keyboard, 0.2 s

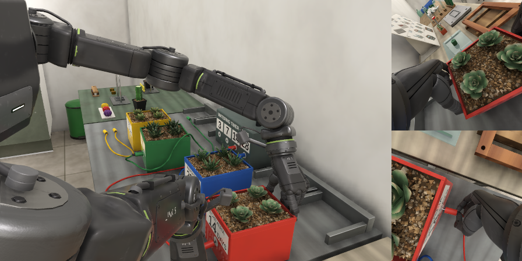R 12 446 471, 10 57 82, 11 81 -58, 0, tips 9 37 87, 15 49 92, 6 38 53, -8 37 47, -18 35 43. L 176 396 524, -12 99 6, -39 -10 92, 43, tips 6 -2 101, 10 -79 101, 5 -36 63, -8 -34 55, -18 -33 50. Base. Camera 1300, 0 38 92, 100 -1 0

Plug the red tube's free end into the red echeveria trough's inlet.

R> d4 r1 w3 k1 e1 j1 L> a2 f1 s1 x1 index 0 -1 0
